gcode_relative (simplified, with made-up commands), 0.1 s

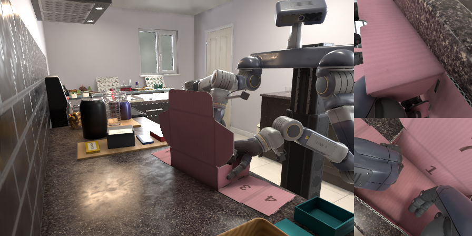R 475 39 73, -34 -8 -94, 91 20 -35, 52, tips 14 14 125, 23 81 126, 7 81 126, -10 40 66, -21 39 59. L 549 172 31, 79 28 -54, -29 96 7, 0, tips 13 -39 124, 24 -51 125, 5 -50 123, -10 -43 56, -22 -42 51. Base. Camera 974 643 350, -47 -86 -22, -88 48 -2

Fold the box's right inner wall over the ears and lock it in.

T1 G91 G1 X3.8 Y-11.7 Z13.6 A-0.4 B-0.6 C-0.5 S68.5
T2 G91 G1 X-0.1 Y0.3 Z0.0
